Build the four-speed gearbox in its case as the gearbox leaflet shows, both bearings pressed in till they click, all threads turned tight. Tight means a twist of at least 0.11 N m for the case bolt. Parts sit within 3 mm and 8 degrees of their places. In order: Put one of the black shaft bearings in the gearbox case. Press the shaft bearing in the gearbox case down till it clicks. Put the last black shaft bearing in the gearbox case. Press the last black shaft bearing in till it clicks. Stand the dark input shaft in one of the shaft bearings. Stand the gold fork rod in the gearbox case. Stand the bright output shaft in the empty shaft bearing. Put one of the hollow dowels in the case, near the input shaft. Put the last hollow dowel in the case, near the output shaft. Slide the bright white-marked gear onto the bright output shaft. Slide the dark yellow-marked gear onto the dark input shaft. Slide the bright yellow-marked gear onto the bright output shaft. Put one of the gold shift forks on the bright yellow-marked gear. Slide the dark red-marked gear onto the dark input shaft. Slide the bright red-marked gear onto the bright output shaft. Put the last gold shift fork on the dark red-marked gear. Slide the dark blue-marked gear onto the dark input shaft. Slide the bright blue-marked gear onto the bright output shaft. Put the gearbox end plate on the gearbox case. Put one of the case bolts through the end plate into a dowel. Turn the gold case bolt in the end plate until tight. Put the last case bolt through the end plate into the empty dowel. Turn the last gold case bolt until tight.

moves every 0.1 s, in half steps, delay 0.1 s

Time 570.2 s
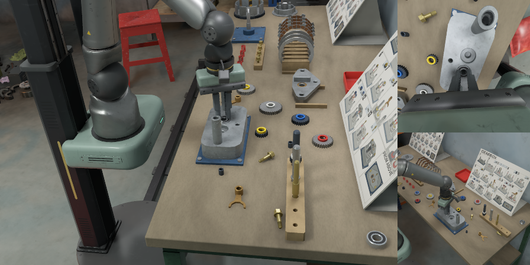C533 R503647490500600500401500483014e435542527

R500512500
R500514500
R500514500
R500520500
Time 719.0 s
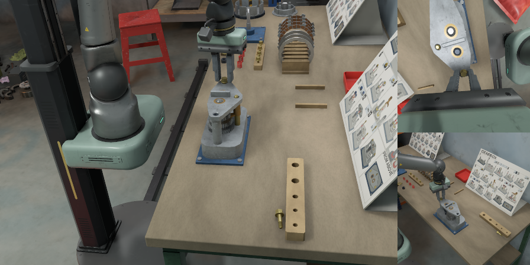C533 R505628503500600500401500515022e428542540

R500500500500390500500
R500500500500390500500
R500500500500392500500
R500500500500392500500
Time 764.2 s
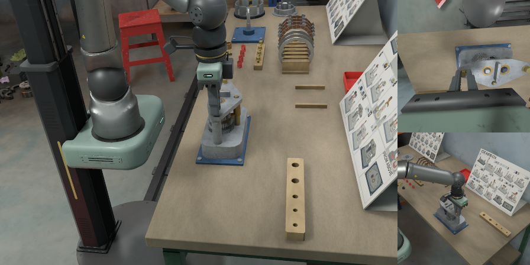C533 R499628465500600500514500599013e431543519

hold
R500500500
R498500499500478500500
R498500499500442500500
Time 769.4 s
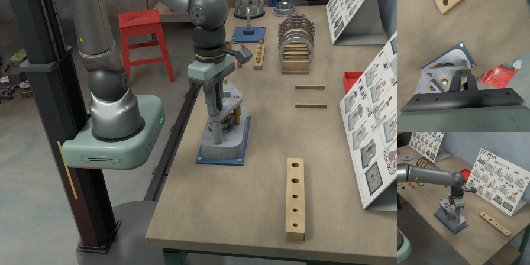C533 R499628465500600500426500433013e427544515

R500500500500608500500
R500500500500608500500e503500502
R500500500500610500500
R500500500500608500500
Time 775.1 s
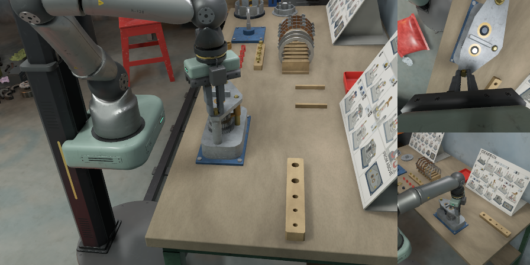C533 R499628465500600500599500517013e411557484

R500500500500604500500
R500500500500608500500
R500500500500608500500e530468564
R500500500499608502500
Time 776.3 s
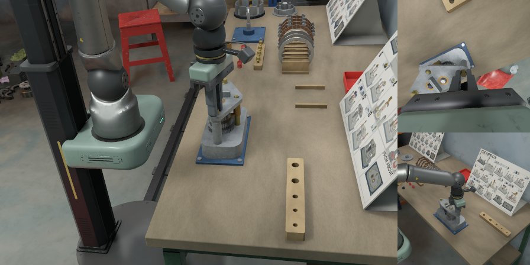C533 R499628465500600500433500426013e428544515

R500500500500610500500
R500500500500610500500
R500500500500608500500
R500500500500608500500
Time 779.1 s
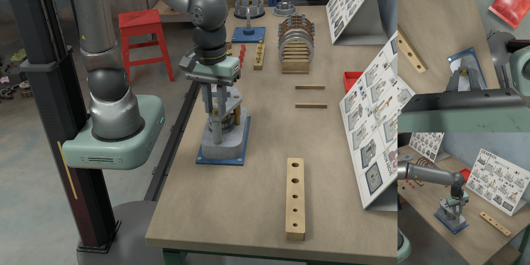C533 R499628465500600500404500528022e430544517

R500500500500390500500
R500500500500390500500
R503502499500392500500
R500500500500392500500e490502485
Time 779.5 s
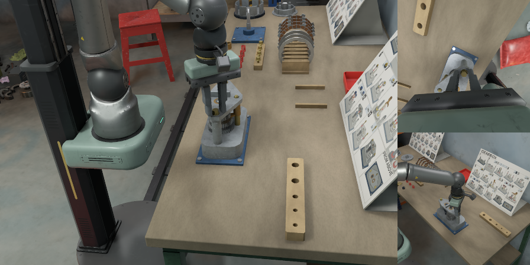C533 R499628465500600500415500447022e428544515

R500500500500390500500
R498500499500390500500
R500500500500392500500e484506479
R499500502500392500500
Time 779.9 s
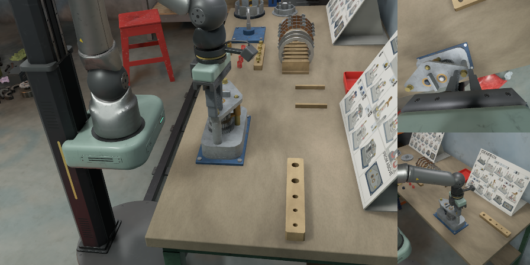C533 R499628465500600500482500402022e425545511

R498500499500392500500e476510465
R500500500500392500500
R500500500500390500500
R502500501500390500500e468524440
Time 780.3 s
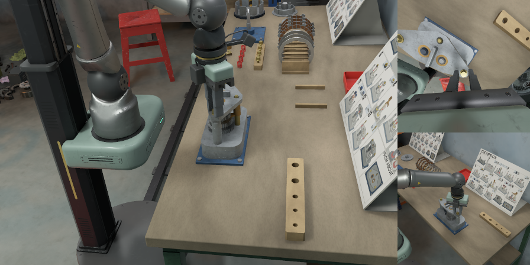C533 R499628465500600500562500421022e420547503

R500500500500392500500
R499502497500392500500
R500500500500392500500
R500500500500400500500
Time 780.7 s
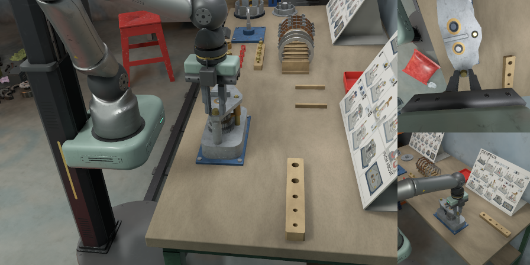C533 R499628465500600500600500493022e413555488

R499500502500414500500
R500502500500440500500
R500502500500474500500
hold
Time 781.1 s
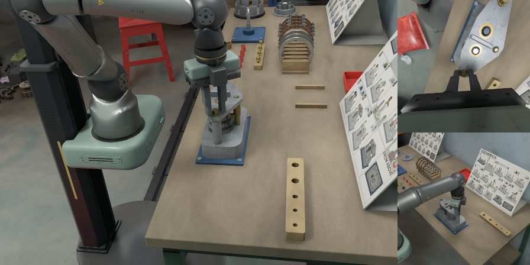C533 R499628465500600500593500538022e410561479

hold
R500500500500502500478
hold
R500500500500500500500
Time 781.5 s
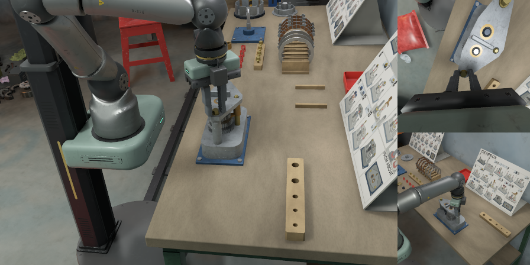C533 R499628465500600500593500537013e410560480

hold
R500500500500506500500
R500500500500538500500
R500500500500574500500
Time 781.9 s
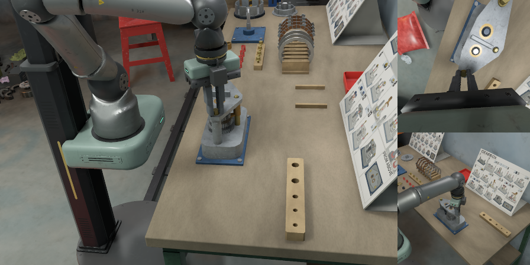C533 R499628465500600500597500525013e411559482

R500500500500596500500
R500500500500606500500
R500500500500608500500
R500500500499608502500e531470562
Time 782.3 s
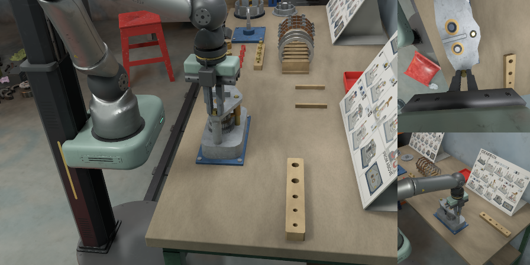C533 R499628465501600501586500450013e416550496

R500500500499608502500
R500500500499608502500
R500500500499608502500
R500500500500608500500e525488537
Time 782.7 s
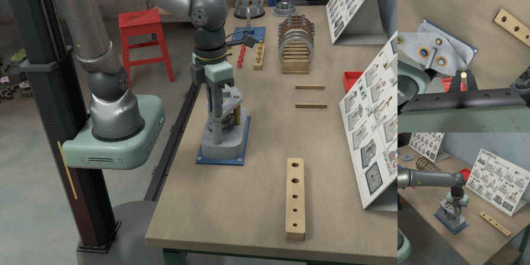C533 R499628465500600500521500402013e423545508

R500500500500608500500
R500500500500610500500
R499500502500610500500
R499500502500608500500e507498511
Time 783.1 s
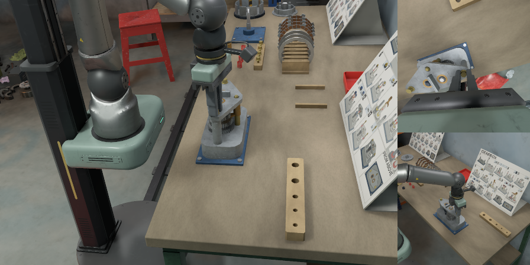C533 R499628465500600500441500419013e428544514

R499500502500608500500
R499500502502608501500
R499500502502608501500
R499500502500608500500
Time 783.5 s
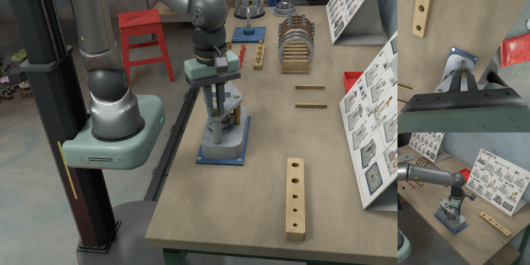C533 R499629465500600500401500490013e429544516

R501500503500608500500
R501500503500608500500
R501500503500608500500
R502500501500606500500e501500498
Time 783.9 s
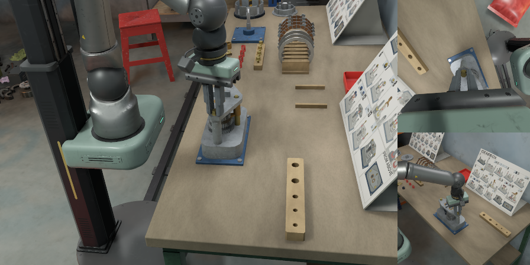C533 R499629465500600500425500566013e431543518

R502500501500594500500
R500500500501576498500
R500500500500544500500
R500500500500514500500
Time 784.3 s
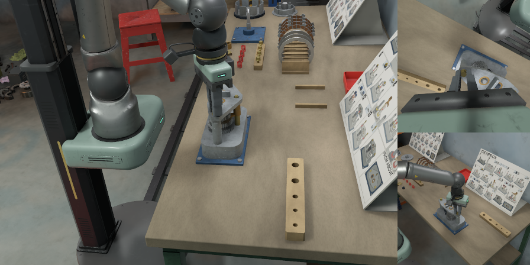C533 R499629465500600500472500596012e431543518

R500500500500502500500
hold
hold
R500500500500522500500
R500500500500542500500
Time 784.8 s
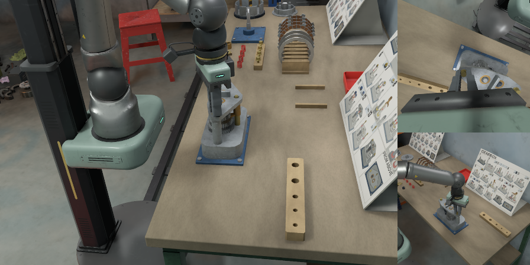C533 R499629465500600500475500597012e431543518

R500500500500530500500
hold
hold
R500500500500524500500
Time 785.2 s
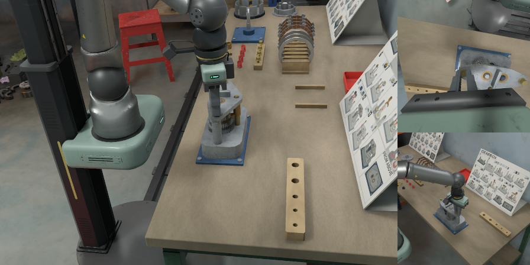C533 R499629465500600500493500600012e431543519

R500500500500544500500
R500500500500532500500
R500500500500512500500
hold
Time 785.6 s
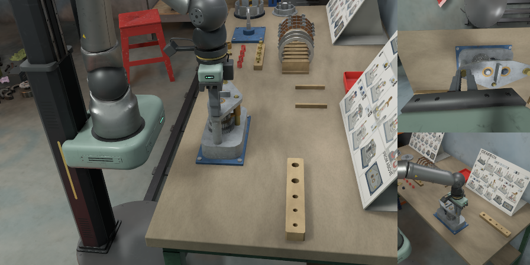C533 R499629465500600500512500599012e431543519

hold
R499500502500504500512
hold
hold
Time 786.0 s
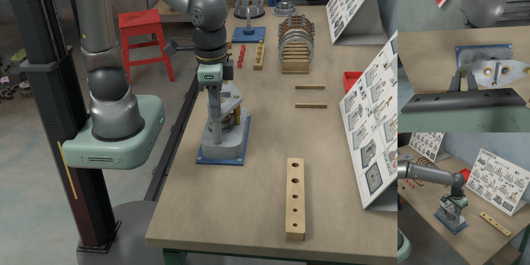C533 R499629465500600500514500599024e431543519

hold
R500492500
R500478500
R501462498
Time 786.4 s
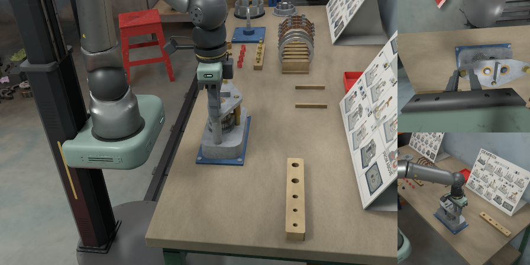C533 R499626465500600500514500599024e431543520

R501446498
R500434500
R499426502
R500428500500500500536
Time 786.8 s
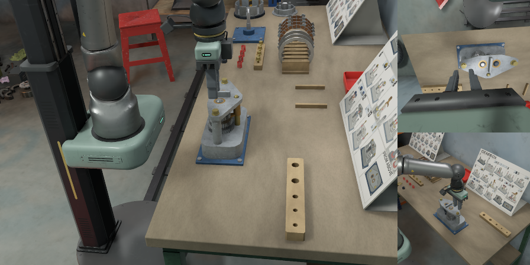C533 R499612465500600500514500599024e431542524

R500440500
R500456500
R500472500
R500486500
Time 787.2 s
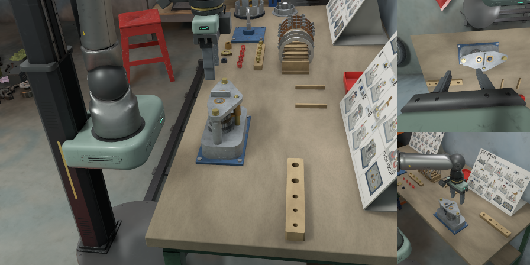C533 R499602465500600500514500599060e430542525

hold
hold
hold
R500500500
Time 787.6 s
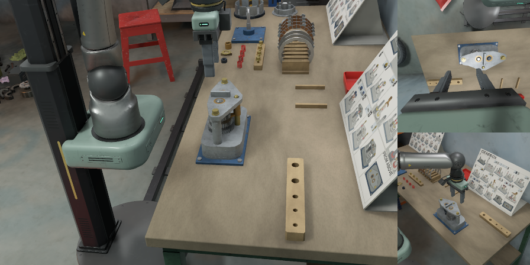C533 R499601465500600500514500599060e430542525

hold
hold
hold
hold
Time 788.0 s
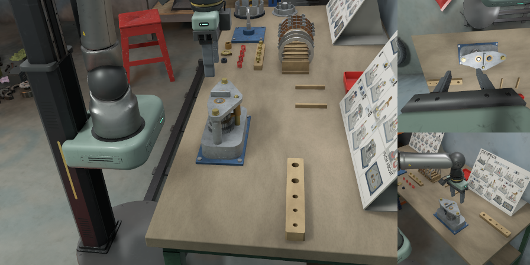C533 R499601465500600500514500599060e430542525

hold
hold
hold
hold
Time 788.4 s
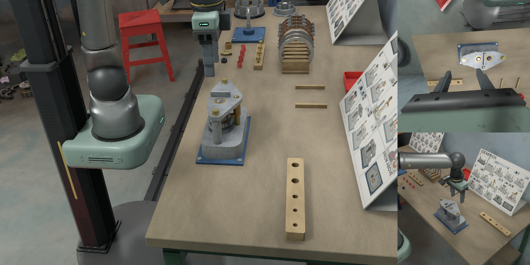C533 R499601465500600500514500599060e430542525

done
